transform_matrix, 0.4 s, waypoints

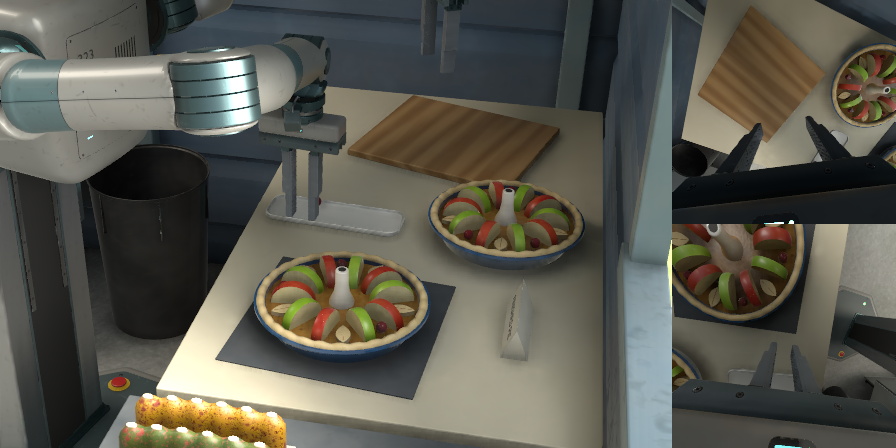R 442 60 88, 0 -1 -100, -99 -14 0, 26. L 514 460 221, 0 0 -100, 69 -72 0, 80. Base. Camera 1140 -1303 958, -37 78 -51, 90 43 1
right matrix: 0.143 -0.990 -0.004 0.442 -0.990 -0.143 -0.005 0.060 0.005 0.005 -1.000 0.088; gripper: 0.026
left matrix: 0.720 0.694 -0.001 0.514 0.694 -0.720 0.002 0.460 0.001 -0.002 -1.000 0.221; gripper: 0.080
base: 0.000 0.000 0.000

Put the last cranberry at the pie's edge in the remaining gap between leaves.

right matrix: 0.144 -0.990 -0.004 0.397 -0.990 -0.144 0.001 0.203 -0.001 0.004 -1.000 0.052
